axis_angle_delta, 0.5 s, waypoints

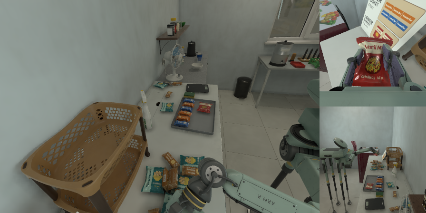R 758 475 1097, 49 66 -57, 80 -60 0, 50. Base. Camera 694 570 1627, 24 -79 -56, -97 -24 -7

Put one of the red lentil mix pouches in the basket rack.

position: 5.1 -24.3 -1.0; rotation: 0.01 -0.03 -1.00 49.9; gripper: 5.0
base: 0.0 0.0 0.0
